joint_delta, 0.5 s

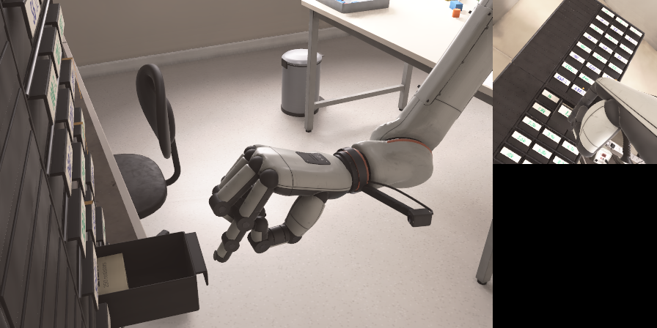R joints -34 19 131 6 -68 27, 568 434 43, 53 55 -64, 48 43 77, 0, tips 30 62 114, 25 68 177, 9 62 106, -14 57 94, -32 55 85. Torso joints 520. Camera 343 900 490, 33 -79 -52, -93 -37 -2

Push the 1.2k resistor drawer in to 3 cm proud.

R495547421489536492500t501501500i500500500m500500500r500500500l500500500
